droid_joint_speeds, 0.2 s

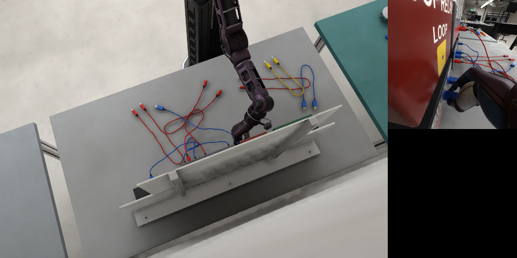R joints 31 8 16 54 -46 -69 124, 548 -424 899, 51 -24 -83, -49 -87 -4, 2, tips 7 30 103, 13 50 105, 6 38 53, -8 36 46, -18 35 43. Torso joints 823. Base. Camera 660 -744 2058, -24 18 -95, 65 76 -2

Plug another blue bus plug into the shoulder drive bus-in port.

[-0.27, -0.01, -0.09, 0.37, -0.02, 0.05, -0.24, 1.00, 0.000, 0.000, 0.000, 0.000, 0.000, 0.000, 0.000, 0.000, 0.000, 0.000, 0.000, 0.000, 0.000, 0.000, 0.000, 0.000, 0.001, -0.001, 0.00]
